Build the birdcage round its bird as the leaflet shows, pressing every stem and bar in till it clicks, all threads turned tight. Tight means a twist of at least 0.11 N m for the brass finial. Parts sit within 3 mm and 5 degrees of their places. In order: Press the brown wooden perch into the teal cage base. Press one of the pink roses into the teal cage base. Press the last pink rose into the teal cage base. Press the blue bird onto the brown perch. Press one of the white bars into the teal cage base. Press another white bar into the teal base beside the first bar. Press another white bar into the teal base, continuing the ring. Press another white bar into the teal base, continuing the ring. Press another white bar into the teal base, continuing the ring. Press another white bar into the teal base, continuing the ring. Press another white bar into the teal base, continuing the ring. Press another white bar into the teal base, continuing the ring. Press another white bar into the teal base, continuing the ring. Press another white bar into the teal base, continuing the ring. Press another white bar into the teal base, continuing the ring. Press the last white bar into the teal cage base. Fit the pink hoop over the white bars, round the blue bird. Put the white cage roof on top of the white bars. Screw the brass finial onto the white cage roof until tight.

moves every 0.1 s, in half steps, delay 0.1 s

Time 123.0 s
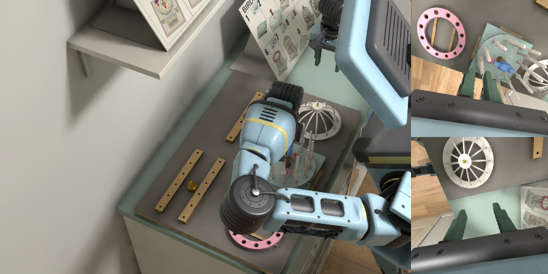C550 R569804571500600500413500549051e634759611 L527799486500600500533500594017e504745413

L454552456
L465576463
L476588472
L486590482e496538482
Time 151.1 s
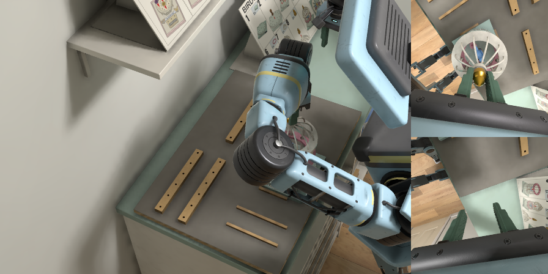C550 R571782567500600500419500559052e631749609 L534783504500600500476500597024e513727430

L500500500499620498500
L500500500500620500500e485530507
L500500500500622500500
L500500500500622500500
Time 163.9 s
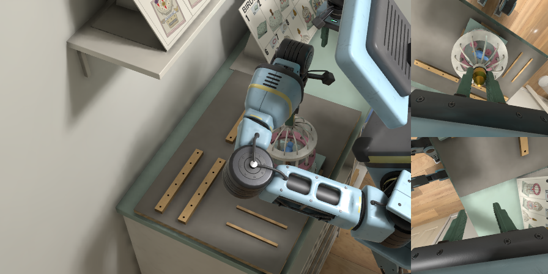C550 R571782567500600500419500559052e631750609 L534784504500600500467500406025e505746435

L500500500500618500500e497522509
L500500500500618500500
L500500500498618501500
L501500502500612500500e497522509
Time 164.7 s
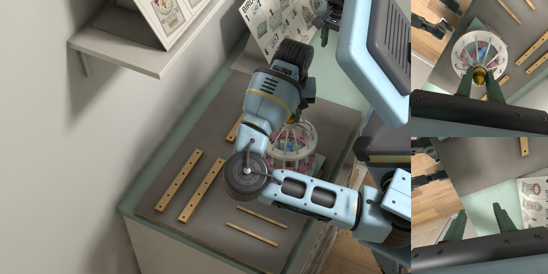C550 R571782567500600500419500559052e632749609 L534784504500600500400500508025e503755438

L500500500500474500510e501482491
L500500500500446500500
L500500500500418500500e503476489
L500500500500396500500
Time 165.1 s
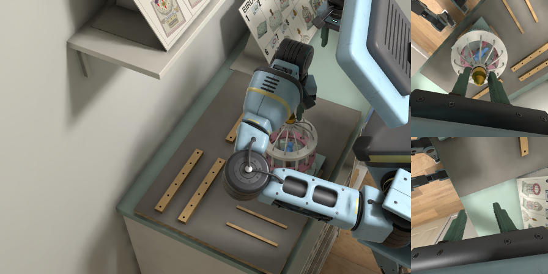C550 R571782567500600500419500559052e632749609 L534784504500600500402500481035e504752437

L498498501500384500500e506472492
L500500500500382500500
L499500498500382500500e508470491
L499500498498382501500
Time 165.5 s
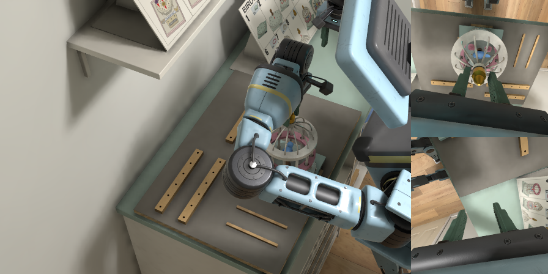C550 R571782567500600500419500559052e632749609 L534784504500600500450500414035e505747435

L500500500500382500500
L501500502500382500500e508474493
L500500500500380500500
L500500500500382500500e511466490
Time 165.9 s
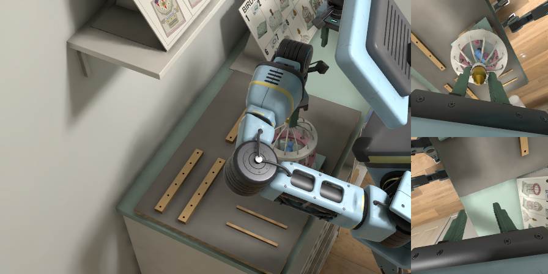C550 R571782567500600500419500559052e631750609 L534784504500600500534500406035e506742434

L499500498500382500500
L499500498500382500500e514466491
L500500500500382500500
L500498500500382500500
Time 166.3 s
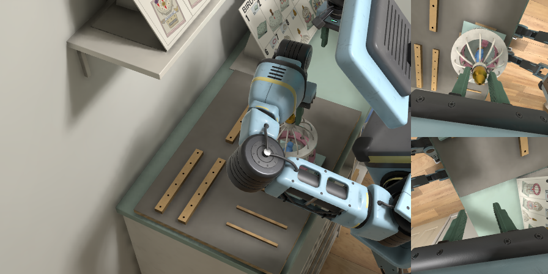C550 R571782567500600500419500559052e631749609 L534784504500600500594500467035e509735432

L500500500500380500500e519464494
L500500500498380501500
L500500500498382501500
L500500500500384500500e522466495
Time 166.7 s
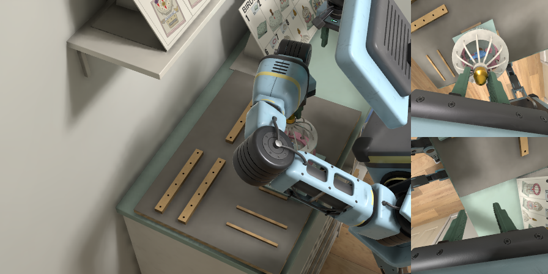C550 R571782567500600500419500559052e631750609 L534784504500600500585500552035e512727431

L500500500501382502500
R500500500 L499500498501382502500e528460495
L499500498500382500500
L500500500500382500500e531462498
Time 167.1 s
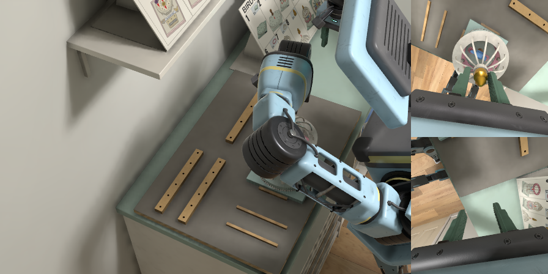C550 R571782567500600500419500559052e631750609 L534784504500600500515500599035e518720430

L500500500501382502500
L500498500501390502500e536462501
L500500500500430500500
L498500501500474500500
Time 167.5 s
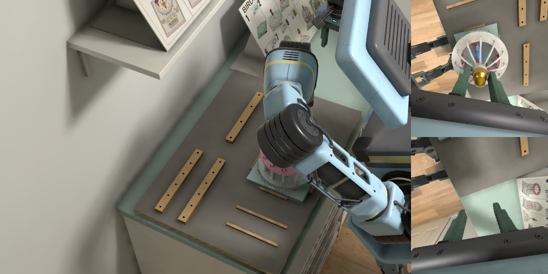C550 R571782567500600500419500559052e631750609 L534784504500600500438500579035e525712430

hold
hold
L502500499500526500465e473528496
L502500499500554500500e444562497
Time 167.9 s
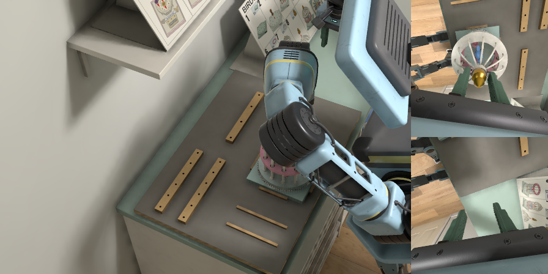C550 R571782567500600500419500559052e631750609 L534784504500600500436500577035e526711430

L500500500500584500500e425594503
L500500500500608500500
L500500500499618498500
L503500501499620498500
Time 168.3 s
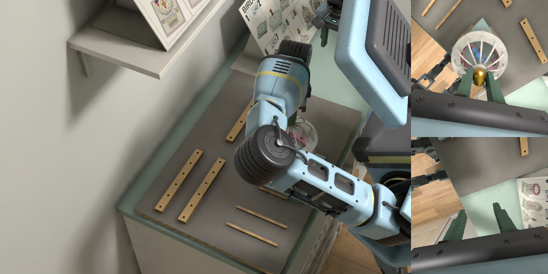C550 R571782567500600500419500559052e631750609 L534784504500600500498500600025e513726430

L501500502499620498500
L500500500499618498500
L500500500499612498500e489524506
L502500499500606500500e495512504
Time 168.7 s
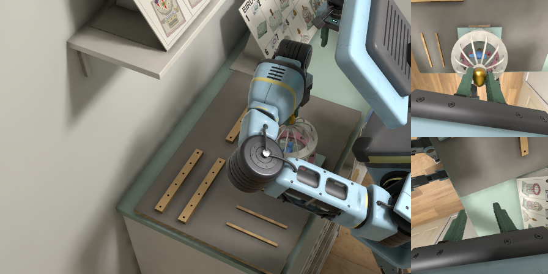C550 R571782567500600500419500559052e631750609 L534784504500600500575500566025e508736432

L502500499500608500500e495512504
L500500500500616500500
L500500500500618500500
L500500500500618500500e492526509
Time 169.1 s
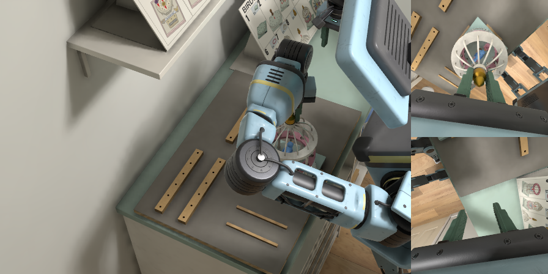C550 R571782567500600500419500559052e632749609 L534784504500600500599500489025e507739433

L500500500500620500500
L500500500500620500500
L500500500498620501500e493528511
L500500500498620501500
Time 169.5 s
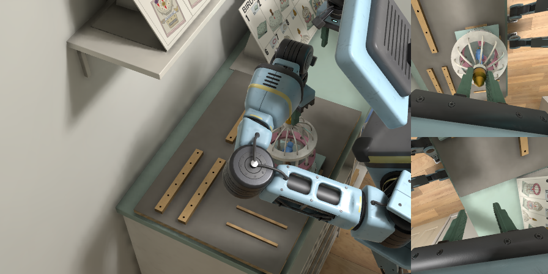C550 R571782567500600500419500559052e631750609 L534784504500600500554500416025e505746435

L500500500500620500500e496520508
L500500500500620500500
L500500500500610500500e501494497
L500500500500594500500e505472488
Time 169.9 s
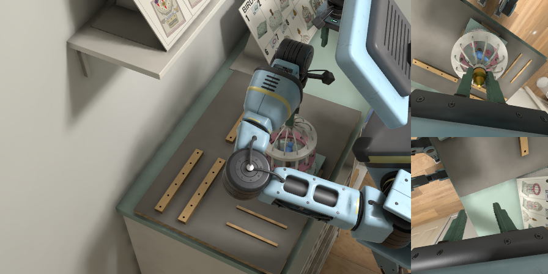C550 R571782567500600500419500559052e631750609 L534784504500600500469500405025e504751437

L498500501500576500500e503480491
L498500501500562500500e503488495
L498500501500546500500e504482492
L500500500500532500500
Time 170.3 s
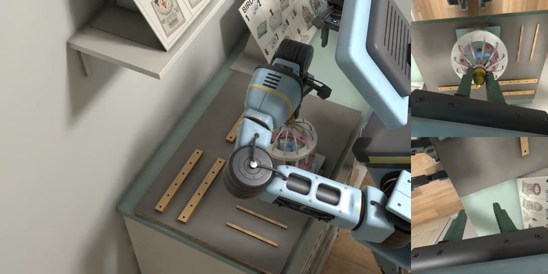C550 R571782567500600500419500559052e631750609 L534784504500600500425500434025e505747435

L500500500500518500500
hold
hold
L500500500500512500500
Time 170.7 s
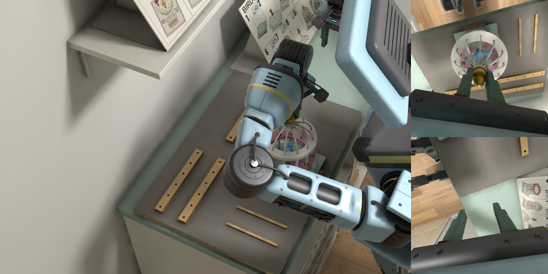C550 R571782567500600500419500559052e631750609 L534784504500600500418500443025e505746435

L500500500500526500500
L500500500500540500500e501500502
L500500500500546500500
L500500500500532500500
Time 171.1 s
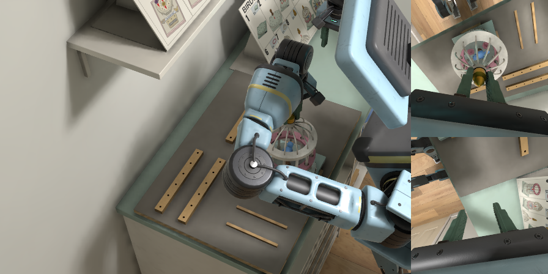C550 R571782567500600500419500559052e631750609 L534784504500600500408500462025e505747435

hold
hold
L500500500500512500500
L498500501500524500500
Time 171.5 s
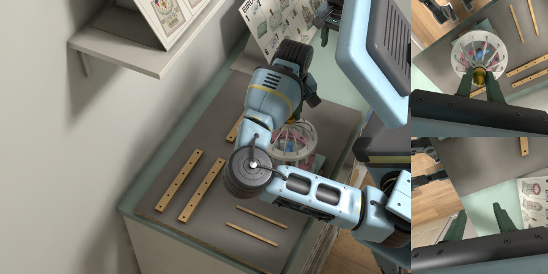C550 R571782567500600500419500559052e631750609 L534784504500600500404500471025e505747435

L499500503500538500500
L500498500500546500500
L500498500500532500500
hold
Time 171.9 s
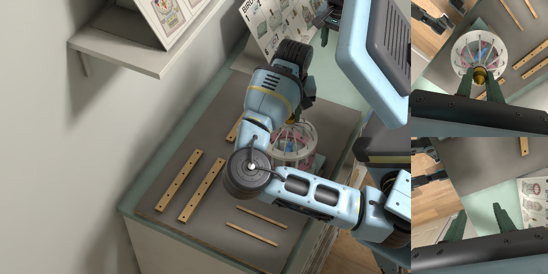C550 R571782567500600500419500559052e631750609 L534784504500600500400500498024e504749436

L500500500
hold
L500500500501498502511
L500500500500478500500
L500498500500450500500e503486495
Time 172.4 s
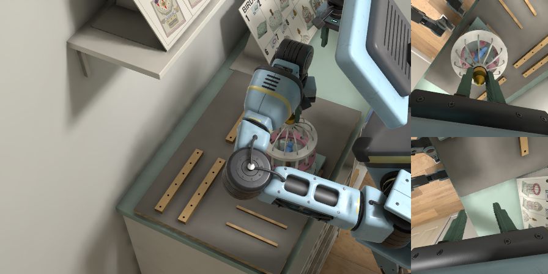C550 R571782567500600500419500559052e631750609 L534784504500600500400500498032e504750436

L500500500500420500500
L500500500500398500500e507470489
L500500500500388500500
L500500500501384502500
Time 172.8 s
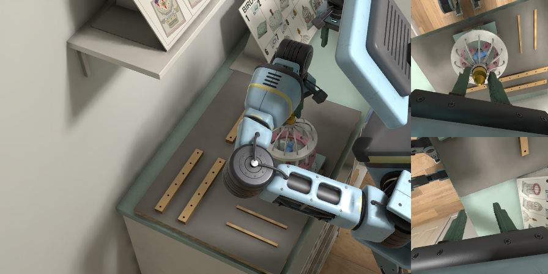C550 R571782567500600500419500559052e631750609 L534784504500600500421500439035e505746435

L500500500501384502500e508474491
L499500498500386500500
L500500500500386500500e512466492
L500500500500384500500
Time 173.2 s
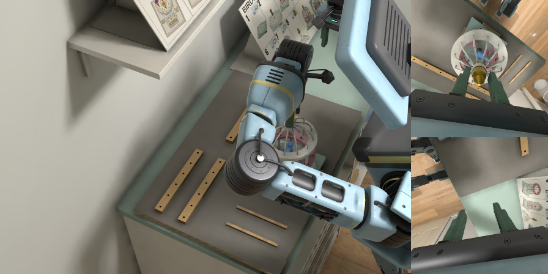C550 R571782567500600500419500559052e631750609 L534784504500600500494500400035e507740433

L500500500500384500500
L500500500500394500500e513472494
L500500500500432500500
hold
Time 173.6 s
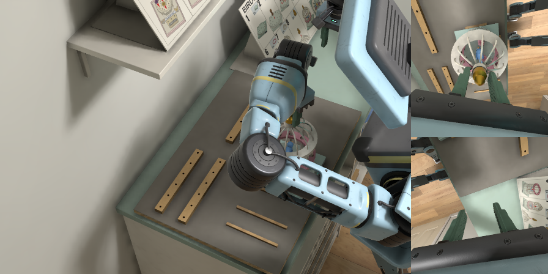C550 R571782567500600500419500559052e631750609 L534784504500600500567500426035e509734432

hold
hold
L500500500500512500465
L500500500500524500500
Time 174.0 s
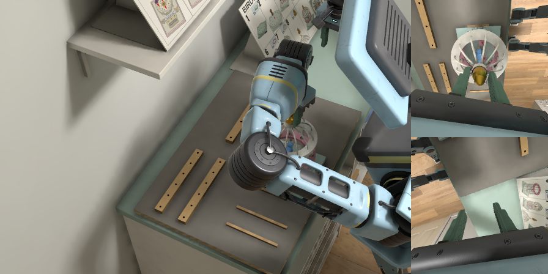C550 R571782567500600500419500559052e631750609 L534784504500600500570500428035e510733431

L500500500500538500500
L500500500500544500500
L500500500500532500500
hold
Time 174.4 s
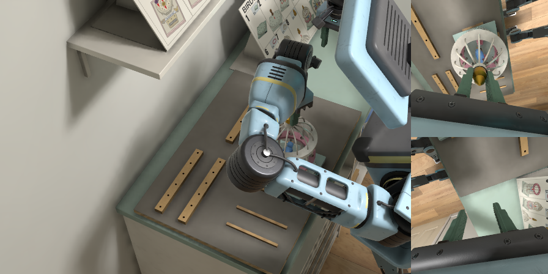C550 R571782567500600500419500559052e631750609 L534784504500600500549500413025e509735432

hold
L500500500500502500515
hold
hold
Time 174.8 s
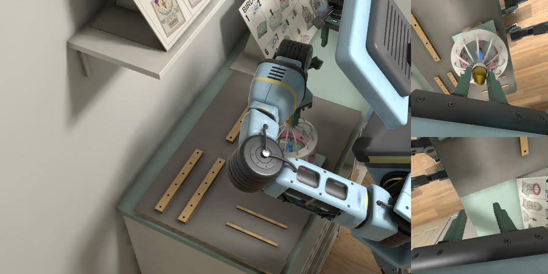C550 R571782567500600500419500559052e631750609 L534784504500600500547500411037e508736432

hold
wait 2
L500496500
L500478500e506486498
L497462499e509478495
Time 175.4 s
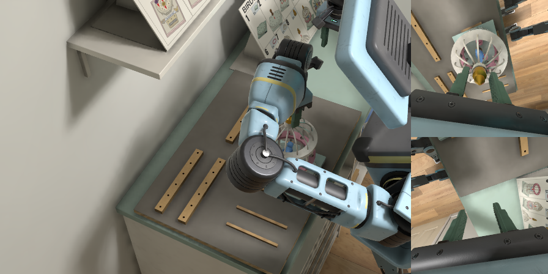C550 R571782567500600500419500559052e631750609 L534783504500600500546500411039e508736432

L489456487e507480483
L477458469500500500540
L459470444
L446484425
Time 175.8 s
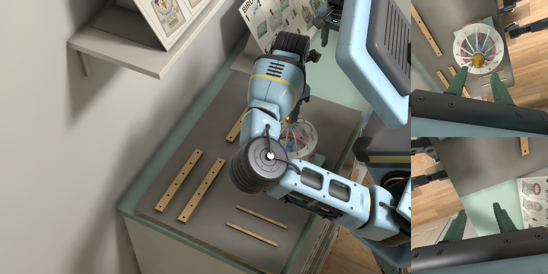C550 R571782567500600500419500559052e631750609 L531774500500600500546500411052e510732428

L439496415e491518413
L438502413e496520409
L441508414e499526412
L439512415e503532417
